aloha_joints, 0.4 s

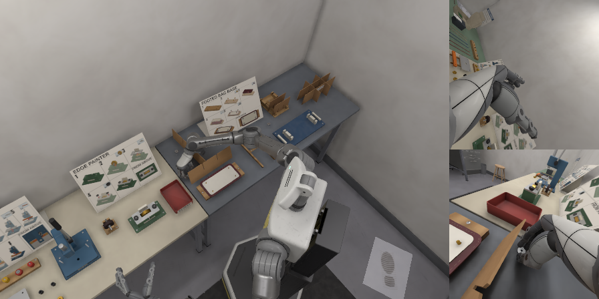R joints 45 38 -48 70 95 -62 -40, 658 -190 19, -25 12 -96, 42 91 0, 12, tips 16 36 134, 25 63 135, 7 65 135, -11 43 66. L joints -21 56 29 134 64 -18 103, 508 452 488, 57 -81 17, -82 -57 2, 104, tips 9 10 133, 25 -112 135, 7 -113 135, -11 -113 131. Torso joints 807. Base. Camera 146 596 1735, 19 -51 -84, -91 -41 4
[-0.361, 0.980, 0.509, 2.341, 1.122, -0.306, 1.793, 1.00, 0.009, 0.010, 0.133, 0.025, -0.112, 0.135, 0.007, -0.113, 0.135, -0.011, -0.113, 0.131, 0.792, 0.670, -0.844, 1.222, 1.660, -1.085, -0.694, 0.12, 0.016, 0.036, 0.134, 0.025, 0.063, 0.135, 0.007, 0.065, 0.135, -0.011, 0.043, 0.066, 0.807, 0.000, 0.000, 0.000]

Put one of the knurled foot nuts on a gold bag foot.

[-0.359, 0.980, 0.508, 2.341, 1.120, -0.308, 1.794, 1.00, 0.009, 0.010, 0.133, 0.025, -0.112, 0.135, 0.007, -0.113, 0.135, -0.011, -0.113, 0.131, 0.804, 0.660, -0.836, 1.176, 1.672, -1.100, -0.727, 0.00, 0.016, 0.046, 0.131, 0.025, 0.059, 0.134, 0.006, 0.060, 0.133, -0.011, 0.045, 0.061, 0.807, 0.000, 0.000, 0.000]
